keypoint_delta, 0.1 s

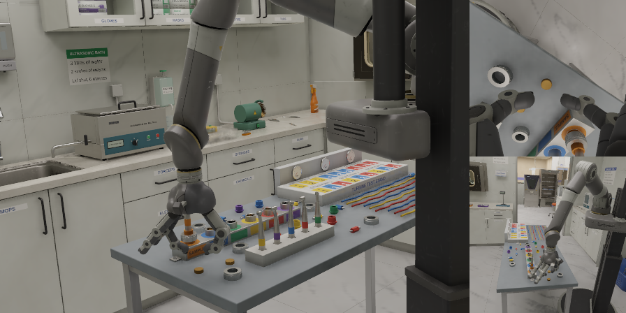R -121 467 1228, 1 100 0, -95 1 30, 38, tips 0 -32 158, 30 125 157, 0 30 160, -30 125 157. Base. Camera 1338, -1 19 98, 100 6 0

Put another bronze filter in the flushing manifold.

R500515500499500500499499500t500500500i500500500m500500500r500500500
